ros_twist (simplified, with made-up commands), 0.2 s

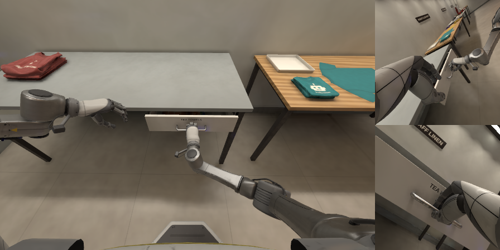R 676 -15 692, 72 -1 -69, 69 0 72, 6, tips 17 40 133, 23 62 135, 7 63 135, -12 63 131. L 529 290 928, 17 -24 -96, -53 79 -29, 37, tips 14 -24 135, 25 -77 136, 7 -77 135, -12 -77 131. Base. Head 0 49. Camera 132 1 1364, 66 0 -75, 0 -100 0

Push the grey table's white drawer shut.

right_twist: {linear: {x: 0.003, y: -0.001, z: 0.001}, angular: {x: 0.00, y: 0.00, z: 0.00}}
right_gripper: {position: 0.000}
right_thumb: {thumb_x: 0.000, thumb_y: 0.000, thumb_z: 0.000}
right_index: {index_x: 0.000, index_y: 0.000, index_z: 0.000}
right_middle: {middle_x: 0.000, middle_y: 0.000, middle_z: 0.000}
right_ring: {ring_x: 0.000, ring_y: 0.000, ring_z: 0.000}
left_twist: {linear: {x: 0.000, y: 0.000, z: 0.000}, angular: {x: 0.00, y: 0.00, z: 0.00}}
left_gripper: {position: 0.037}
left_thumb: {thumb_x: 0.000, thumb_y: 0.000, thumb_z: 0.000}
left_index: {index_x: 0.000, index_y: 0.000, index_z: 0.000}
left_middle: {middle_x: 0.000, middle_y: 0.000, middle_z: 0.000}
left_ring: {ring_x: 0.000, ring_y: 0.000, ring_z: 0.000}
cmd_vel: {linear: {x: 0.000, y: 0.000}, angular: {z: 0.00}}
head: {pan: 0.00, tilt: 0.00}
